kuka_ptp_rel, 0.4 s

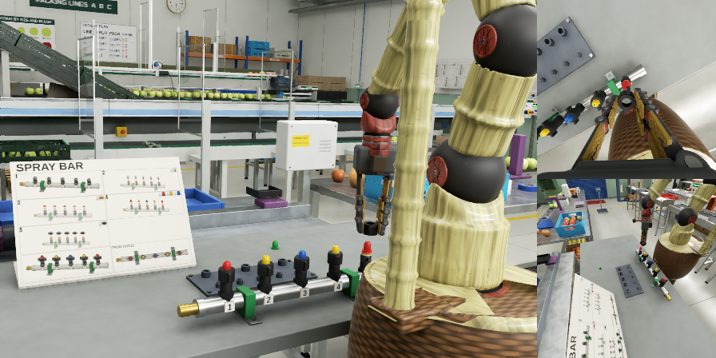R joints 11 -20 36 128 0 36 -163, 328 -56 1020, 0 0 -100, -48 -88 0, 32. Torso joints 263. Base. Camera -601 763 1337, 85 -50 -18, -50 -87 4

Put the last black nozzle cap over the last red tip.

PTP_REL {A1 1.08, A2 2.70, A3 1.03, A4 -2.23, A5 0.00, A6 -1.49, A7 -1.09}
GRIP(0.0)
